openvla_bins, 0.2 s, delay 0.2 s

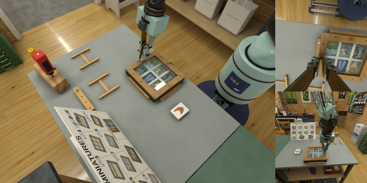R 27 -189 908, -17 61 78, 62 68 -39, 8. Base. Camera 1583, 1 -51 -86

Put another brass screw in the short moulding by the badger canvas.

128 130 132 128 128 128 0 128 128 128
